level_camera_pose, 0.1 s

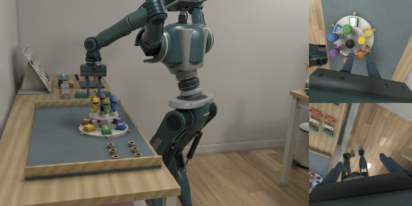R -21 168 2208, 0 100 0, 62 0 79, 110. L -253 376 1487, 0 100 -1, -99 0 -15, 36. Base. Camera 557, 1 27 96, 100 -4 0
R495542802500600500562500579110 L437594622500600499401500485036 B500500500

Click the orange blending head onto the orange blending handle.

L433586622500600499400500490048
